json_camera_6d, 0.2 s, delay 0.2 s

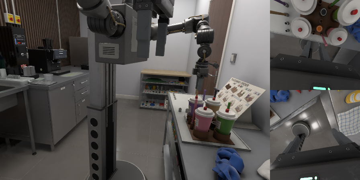R 38 -82 309, -5 96 27, -40 23 -89, 110. L 377 -14 878, -5 96 27, -15 26 -95, 30. Base. Camera 463, 5 -96 -27
{"right": {"position": [0.038, -0.082, 0.309], "rotation": [0.917, 0.150, -0.369, -0.395, 0.232, -0.889], "gripper": 0.110}, "left": {"position": [0.377, -0.014, 0.878], "rotation": [0.988, 0.085, -0.131, -0.149, 0.259, -0.954], "gripper": 0.030}, "base": [0.000, 0.000, 0.000]}

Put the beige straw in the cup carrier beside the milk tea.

{"right": {"position": [0.039, -0.083, 0.310], "rotation": [0.917, 0.150, -0.368, -0.395, 0.230, -0.889], "gripper": 0.110}, "left": {"position": [0.419, -0.030, 0.971], "rotation": [0.988, 0.087, -0.130, -0.149, 0.260, -0.954], "gripper": 0.030}, "base": [0.000, 0.000, 0.000]}
